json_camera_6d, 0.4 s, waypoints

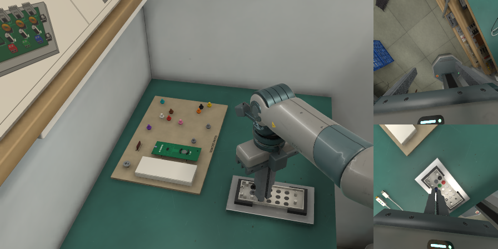R 175 158 926, 5 75 66, 90 -33 30, 5. L 613 224 404, 5 75 66, -76 -40 52, 128. Base. Camera 785, -5 -76 -65
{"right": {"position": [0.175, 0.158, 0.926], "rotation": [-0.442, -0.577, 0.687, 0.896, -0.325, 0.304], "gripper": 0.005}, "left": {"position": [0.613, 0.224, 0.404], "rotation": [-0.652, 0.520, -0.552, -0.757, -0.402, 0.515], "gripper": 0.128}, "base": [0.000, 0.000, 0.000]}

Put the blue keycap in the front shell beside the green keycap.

{"right": {"position": [0.175, 0.161, 0.932], "rotation": [-0.449, -0.574, 0.685, 0.892, -0.330, 0.309], "gripper": 0.000}, "left": {"position": [0.613, 0.224, 0.404], "rotation": [-0.652, 0.519, -0.553, -0.757, -0.402, 0.515], "gripper": 0.128}, "base": [0.000, 0.000, 0.001]}
